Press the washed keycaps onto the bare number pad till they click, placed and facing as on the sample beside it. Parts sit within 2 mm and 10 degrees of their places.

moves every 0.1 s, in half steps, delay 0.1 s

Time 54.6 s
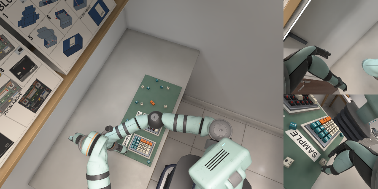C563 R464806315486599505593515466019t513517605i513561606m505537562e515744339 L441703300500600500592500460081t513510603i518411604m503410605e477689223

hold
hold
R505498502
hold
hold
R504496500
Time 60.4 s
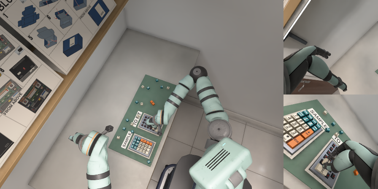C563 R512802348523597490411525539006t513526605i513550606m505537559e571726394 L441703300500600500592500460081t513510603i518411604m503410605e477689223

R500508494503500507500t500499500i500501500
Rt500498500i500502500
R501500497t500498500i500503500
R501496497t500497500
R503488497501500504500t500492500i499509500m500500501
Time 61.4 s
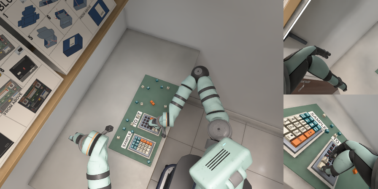C563 R516801346514599493410516540019t513518604i513561605m505537561e574726394 L441703300500600500592500460081t513510603i518411604m503410605e477689223

R509500496m500500501
R503498497
hold
hold
R503502497500498500500
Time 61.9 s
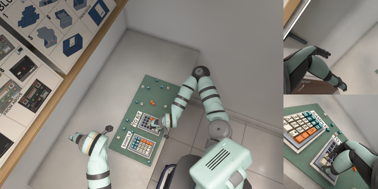C563 R517802346514599494410515540019t513518605i513561605m505537562e574726395 L441703300500600500592500460081t513510603i518411604m503410605e477689223

R504510499
R504512499
R504516499i500501501
R504518499
R504520499i500504502
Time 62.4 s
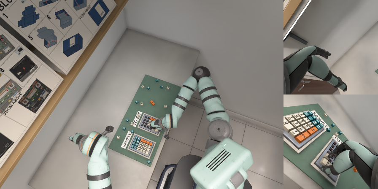C563 R517803346513599495409514539017t513518605i513557604m505537562e574727395 L441703300500600500592500460081t513510603i518411604m503410605e477689223

Ri500506502
hold
Ri499509503
Ri499510503
Ri499511503
R506522500i500512503
R503524503i500512502
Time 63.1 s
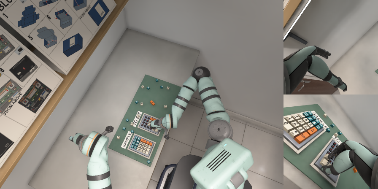C563 R517803346512599495409513539016t513518605i513556605m505537562e574727395 L441703300500600500592500460081t513510603i518411604m503410605e477689224

R503524503i500514502
Ri499516502
R505522502i499518502
Ri499519502
Ri499521502
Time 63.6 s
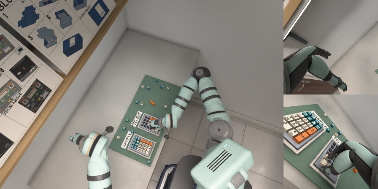C563 R516803346512599495409513539015t513518605i514554604m505537562e575727395 L441703300500600500592500460081t513510603i518411604m503410605e477689224

Ri498522502
R504518500i498523501
R507502497i498524501
R505484496i498525501
R484480498499490498500i498521500
R460484496501476504500i500497500
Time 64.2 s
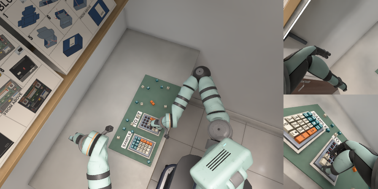C563 R515801346514599494408515536027t513518605i512578606m505537562e574726395 L441703301500600500592500460081t513510603i518411604m503410605e477689224

R424490493504456509500i501485500
R394496492502440512500i501483500e453506490
R379506493499432515500i501490499e446510487
R381516497498434516500i500495499
R409524499499450513500
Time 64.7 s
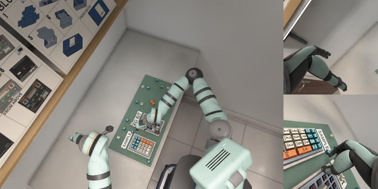C563 R487802345505600500402505483019t513518605i513561605m505537562e562728391 L441703300500600500592500460081t513510603i518411604m503410605e477689223

R444526498500468511500
R474516499498484507500
R495504498
hold
hold
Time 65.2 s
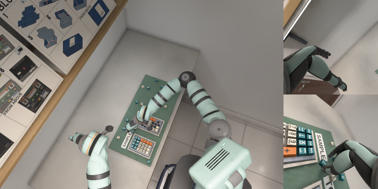C563 R479806345500600500405500468019t513518605i513561605m505537562e557731390 L441703300500600500592500460081t513510603i518411604m503410605e477688223

R501510497t500503500i500498500
R503520497500498500500t500505500i500495500
R503516497
R503508497t500505500i500495500
R501502497t500505500i500495500
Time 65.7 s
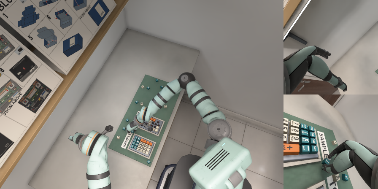C563 R479810345500600500406500467011t513523605i513556605m505537562e557733389 L441703300500600500592500460081t513510603i518411604m503410605e477689223

Rt500505500i500495500
Rt500505500i500495500
Rt500505500i501495500
Rt500503499i500497499
R502494499t500503499i500497499m500500498
R504482499m500500497
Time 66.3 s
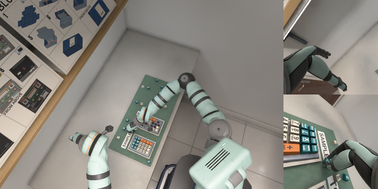C563 R479810345500600500405500467005t513527605i513552606m505537562e557733389 L441703300500600500592500460081t513510603i518411604m503410605e477689223

R504470499500498500500
R509462501500492500500m500500498
R519458505500482500500
R534462517501464497500
R548470524501450497500
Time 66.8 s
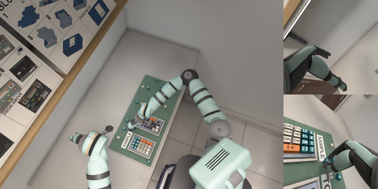C563 R484801347500600500412501453005t513527605i513552606m505537559e561725391 L441703300500600500592500460081t513510603i518411604m503410605e477689223

R553482527500444500500
R556494528498440501500
R556500528498442501500
R552504523497446499500
R539510517499458498500
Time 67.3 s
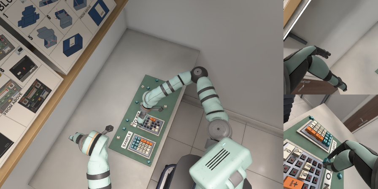C563 R498799355499600500448500415005t513527605i513552606m505537559e573728394 L441703300500600500592500460081t513510603i518411604m503410605e477689223

R525512510500474500500
R512506504500488500500
R504500499501496497500
R501498497
hold
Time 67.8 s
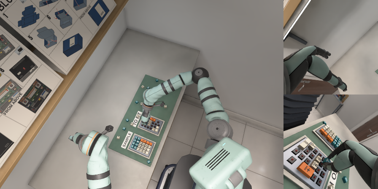C563 R501802357500600500459500409005t513527605i513552606m505537559e574730395 L441703300500600500592500460081t513510603i518411604m503410605e477689223

R501500497501500502500
R504510499499500503500t500501500i500499500
R506520500499500503500t500499500i500501500
R506516500t500498500i500501500
R504506499t500498500i500502500
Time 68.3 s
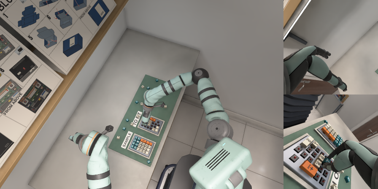C563 R502805357499600499459499409007t513526605i513553606m505537559e575732395 L441703300500600500592500460081t513510603i518411604m503410605e477689223

R501500497t500497500i500503500
R501496497t500494500i500506500m500500501
R502486499t500491500i500507500m500500502
R501478504500498500500t500491500
R505480513501498497500t500495500
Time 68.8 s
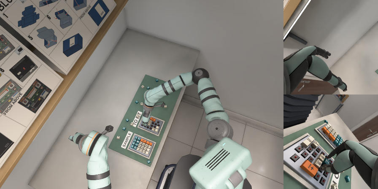C563 R502803358499600499460499408018t513518605i513560606m505537561e575731395 L441703300500600500592500460081t513510603i518411604m503410605e477689223

R507488523t500500499m500500501e500490500
R506494521m500500501
R505498513500498500500t500501500
R504498505m500500501
hold
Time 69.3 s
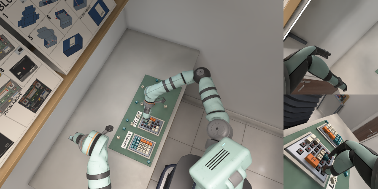C563 R503802363500600500461500408019t513517604i513561606m505537562e576730395 L441703300500600500592500460081t513510603i518411604m503410605e477689223

hold
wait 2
R499504498500502500500
R500510500
R502512499502502499500
R502518499
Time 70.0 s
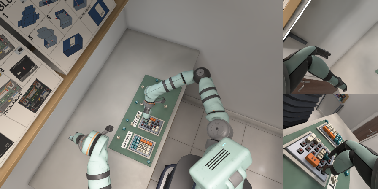C563 R503803363499600499460499408019t513518605i513560605m505537562e576731395 L441703300500600500592500460081t513510603i518411604m503410605e477689223

R503522501
R501522504i499501500
hold
Ri499503501
hold
